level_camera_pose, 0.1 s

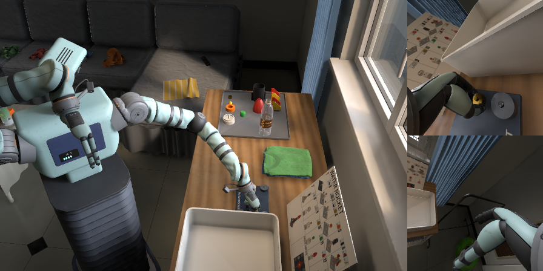R -309 599 671, 0 100 0, 53 0 -85, 81, tips 13 -10 103, 18 89 104, 3 90 105. L 181 1215 947, 0 100 2, -68 -1 73, 10, tips 11 -24 104, 12 -58 106, 6 -36 55. Base. Camera 1242, -1 63 77, 100 2 0
R423650418500600500553500415081t500500500i500500500m500500500 L545804487500600502432499573010t500500500i500500500m500500500 B500500500

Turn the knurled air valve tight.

L546804487500600500449500586000t502494499i502513497m500500499
